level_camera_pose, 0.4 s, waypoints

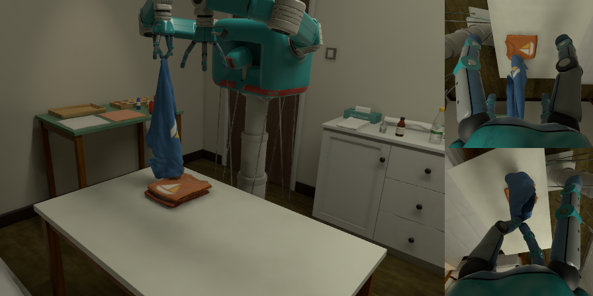R -222 121 1394, -2 100 -1, 97 2 -24, 0, tips 0 -4 125, 83 0 119, 0 9 124, -75 0 122. L -58 137 1244, 0 100 0, 7 0 -100, 126, tips 0 72 124, 73 0 123, 0 -73 123, -73 0 123. Base. Camera 655, 1 33 94, 100 -3 0
R444530599498600499597502476000t500500500i500500500m500500500r500500500 L485534561500600500507500400126t500500500i500500500m500500500r500500500 B500500500

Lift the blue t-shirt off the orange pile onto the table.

R444530598t500526480i503500498m500465472
